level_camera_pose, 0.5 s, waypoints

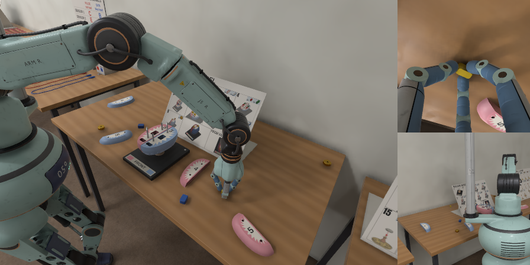R 111 579 481, 0 100 0, 78 0 -62, 15, tips 0 -18 147, 13 6 148, -13 6 148. Base. Camera 598, 2 58 81, 100 -4 0
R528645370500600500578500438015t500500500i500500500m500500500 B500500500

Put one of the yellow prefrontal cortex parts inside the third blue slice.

R525635372500600500578500438001t500502498i491500496m509499496
